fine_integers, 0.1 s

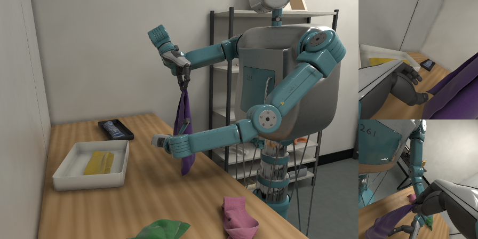R 429 -43 353, -3 8 -100, -34 94 9, 0, tips 11 41 125, 21 45 124, 5 51 125. L 493 -60 138, -57 -73 -38, -79 62 0, 35, tips 15 -22 124, 21 -72 125, 4 -72 125. Base. Camera 839 913 532, -36 -89 -29, -92 38 -2
42920,-4266,35315,5332,-30734,-1307,0,1147,4135,12489,2126,4531,12395,475,5107,12518,49299,-5980,13784,8772,-18054,5861,3484,1462,-2225,12429,2140,-7184,12540,380,-7233,12519,0,0,0

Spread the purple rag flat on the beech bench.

42916,-4246,35305,5349,-30731,-1304,0,1814,7023,11208,1848,2991,11622,497,4139,12050,48054,-7516,13601,8771,-18033,5884,3494,1476,-2216,12431,2134,-7105,12535,383,-7240,12515,15,-24,-1
